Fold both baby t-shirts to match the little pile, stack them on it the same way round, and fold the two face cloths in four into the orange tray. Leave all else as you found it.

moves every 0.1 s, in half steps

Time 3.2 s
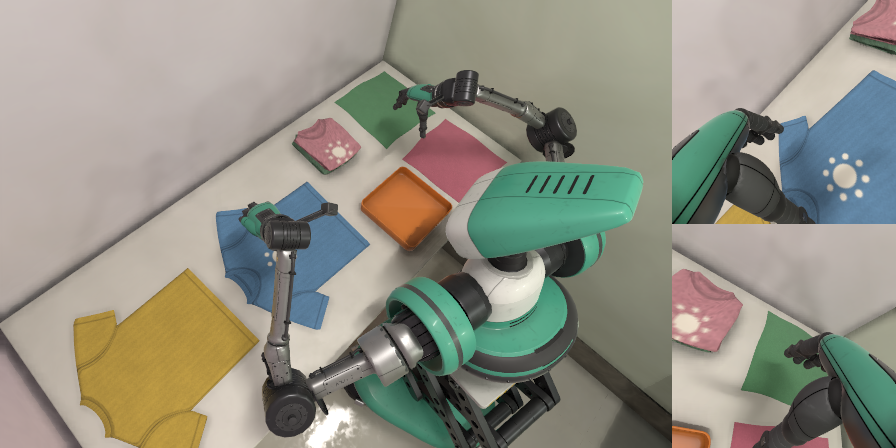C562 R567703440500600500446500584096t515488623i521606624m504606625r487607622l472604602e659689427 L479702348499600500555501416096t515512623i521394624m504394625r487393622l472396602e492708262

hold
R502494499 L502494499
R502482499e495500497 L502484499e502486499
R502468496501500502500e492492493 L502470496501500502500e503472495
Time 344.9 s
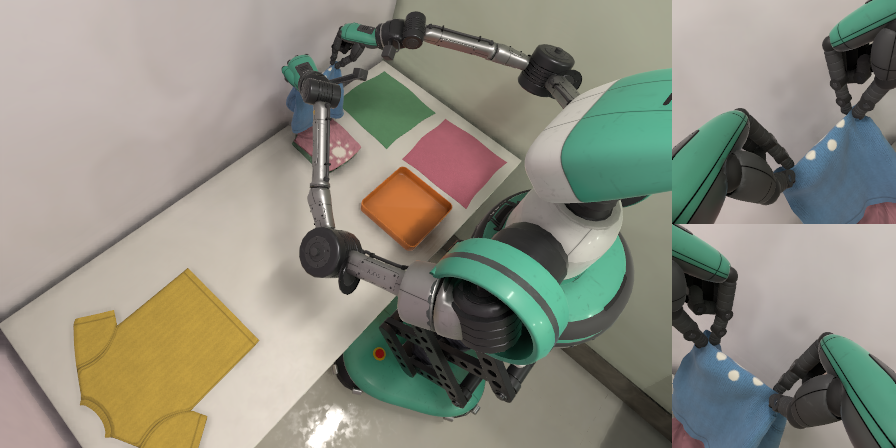C562 R513682465459591502417462541000t516537625i517552626m506545563r490543556l478542551e637653440 L494682446498591541543538418000t512460624i516447626m507455563r490457556l478458551e510672325

hold
hold
hold
hold
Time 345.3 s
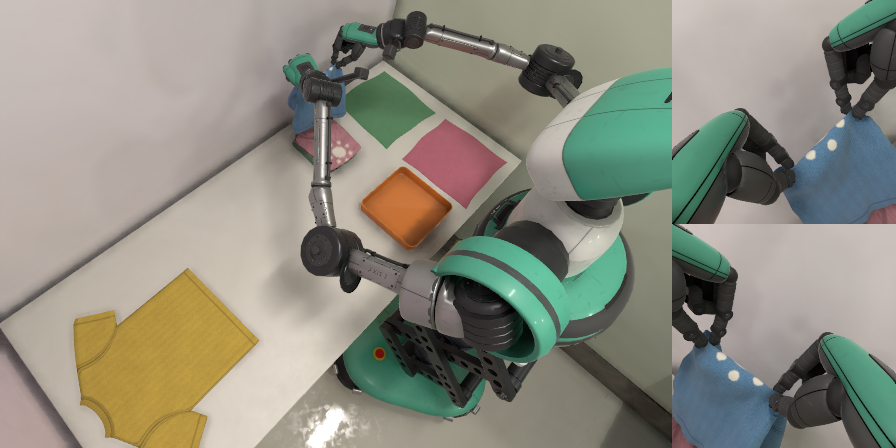C562 R513682466459591502417462542000t516537625i517552626m506545563r490543556l478542551e637653440 L494682446498591541543538418000t512460624i516447626m507455563r490457556l478458551e511672325

hold
hold
hold
hold
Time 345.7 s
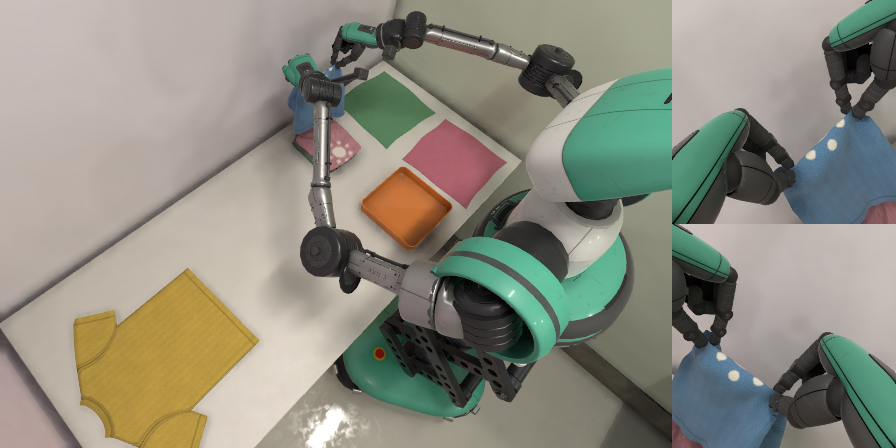C562 R513682465459591502417462541000t516537625i517552626m506545563r490543556l478542551e637653440 L494682446498591541543538418000t512460624i516447626m507455563r490457556l478458551e510672325

hold
hold
hold
hold
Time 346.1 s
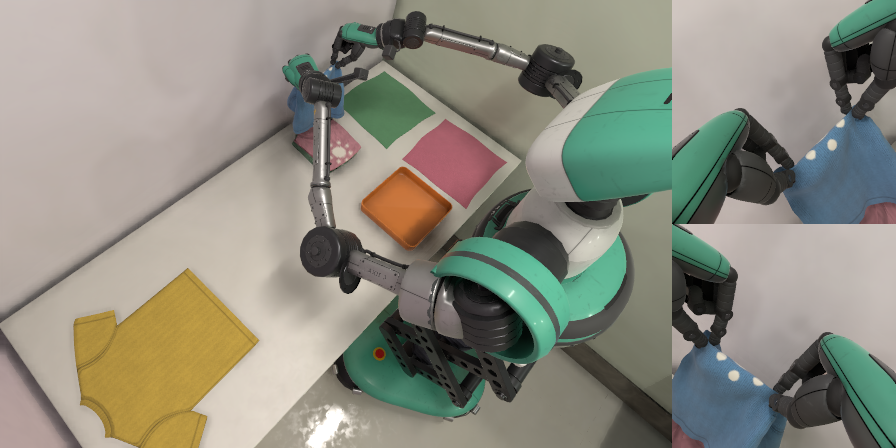C562 R513682465459591502417462541000t516537625i517552626m506545563r490543556l478542551e637653440 L494682446498591541543538418000t512460624i516447626m507455563r490457556l478458551e510672325

hold
hold
hold
hold
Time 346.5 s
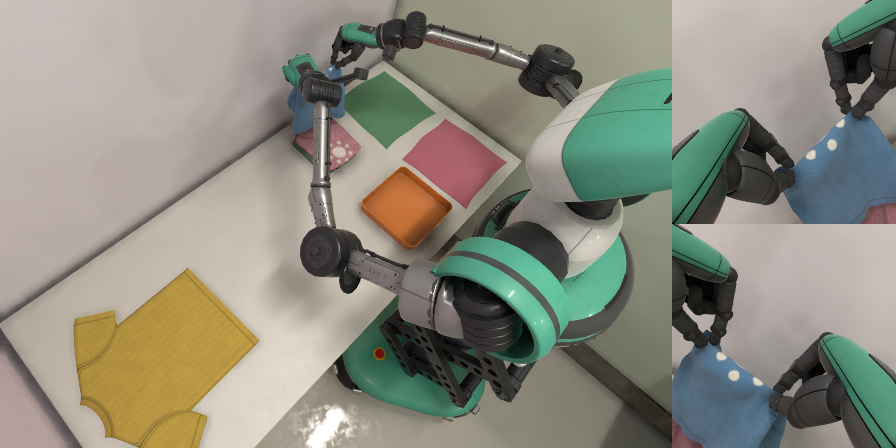C562 R513682465459591502417462541000t516537625i517552626m506545563r490543556l478542551e637653440 L494682446498591541543538418000t512460624i516447626m507455563r490457556l478458551e510672325

hold
hold
hold
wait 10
L500500500
